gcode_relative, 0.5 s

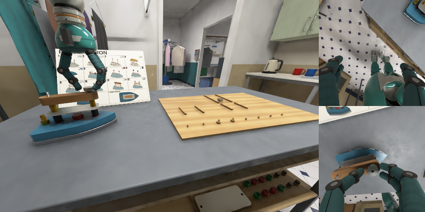R 537 -189 144, 0 2 -100, -67 -74 -1, 35, tips 0 -27 146, 12 25 146, -12 25 147. L 338 155 308, 0 0 -100, 0 -100 0, 126, tips 0 75 145, 12 -74 147, -12 -74 147. Base. Head -52 23. Camera 165 -73 211, 57 -72 -39, -78 -62 0

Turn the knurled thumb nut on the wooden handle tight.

T1 G91 G1 X-0.7 Y0.2 Z0.2 A-0.4 B-0.8 C57.6 S34.9
